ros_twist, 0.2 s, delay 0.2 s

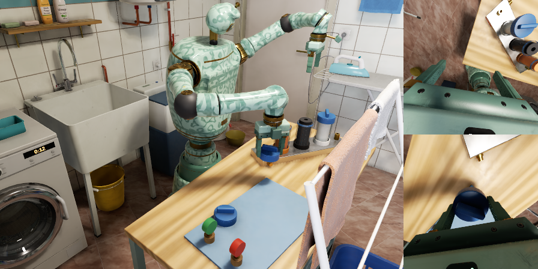R 518 -290 982, 1 0 -100, 71 71 0, 73. L 484 246 1168, 0 0 -100, 0 -100 0, 110. Base. Camera 836 -1160 1539, -51 72 -47, 82 58 -1

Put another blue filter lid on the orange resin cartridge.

right_twist: {linear: {x: -0.034, y: 0.206, z: 0.094}, angular: {x: 0.00, y: 0.03, z: 0.69}}
right_gripper: {position: 0.063}
left_twist: {linear: {x: 0.000, y: 0.000, z: 0.000}, angular: {x: 0.00, y: 0.00, z: 0.00}}
left_gripper: {position: 0.110}
cmd_vel: {linear: {x: 0.000, y: 0.000}, angular: {z: 0.00}}
